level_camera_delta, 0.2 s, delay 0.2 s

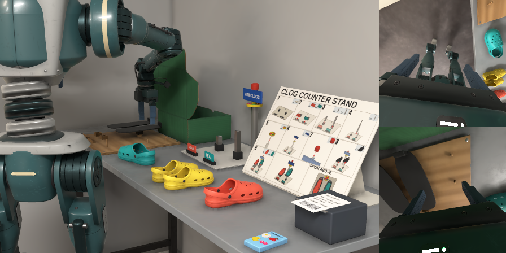R -171 399 2022, -1 100 0, 50 1 -87, 90. L -484 217 1709, 0 100 0, 100 0 -1, 110. Base. Camera 1294, 0 21 98, 100 1 0

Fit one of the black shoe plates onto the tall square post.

R500500500 B537521500
